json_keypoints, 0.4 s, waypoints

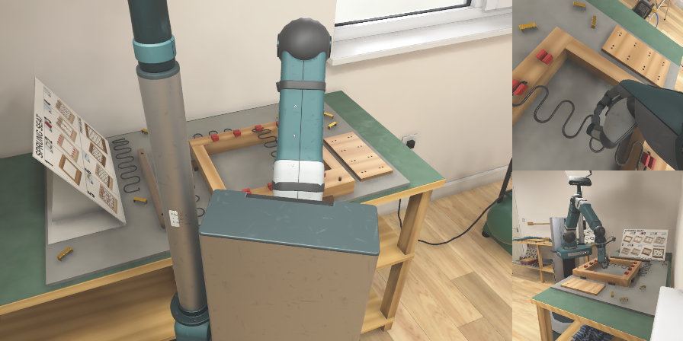R 557 79 70, -11 57 -81, 36 -74 -57, 0, tips 19 36 106, 20 53 108, 6 44 66. Base. Camera -540 -33 830, 78 14 -61, 17 -99 -1
{"arm": {"points": [570.1, 10.4, 167.7, 553.6, 86.4, 75.7, 560.9, 71.6, 64.3], "thumb": [18.6, 35.8, 105.9], "index": [19.7, 52.9, 108.2], "middle": [6.5, 44.1, 66.1]}, "base": [0.0, 0.0, 0.000]}

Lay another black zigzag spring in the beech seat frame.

{"arm": {"points": [570.1, 10.3, 167.9, 552.1, 89.0, 78.1, 562.2, 68.6, 62.5], "thumb": [17.6, 30.7, 106.8], "index": [17.6, 62.7, 108.2], "middle": [6.5, 43.9, 72.4]}, "base": [0.1, 0.0, 0.000]}
